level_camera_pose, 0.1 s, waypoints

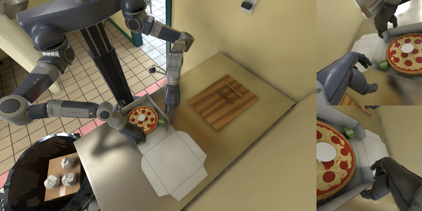R -155 731 225, -6 96 -26, 98 1 -21, 37, tips 15 11 124, 15 83 126, 6 44 74, -10 40 66, -21 39 59. L 17 657 380, 1 100 0, 16 0 99, 54, tips 15 -12 124, 23 -81 125, 6 -81 125, -10 -40 66, -22 -39 60. Base. Camera 1666, -5 86 51, 100 6 0
R461683306494596474598501479037t500500500i500500500m500500500r500500500l500500500 L504664345501600500516500599054t500500500i500500500m500500500r500500500l500500500 B500500500

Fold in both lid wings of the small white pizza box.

R461683307495596474599501485037t500498500i500497500 L504664345501600501515499599054r500501499l500500499
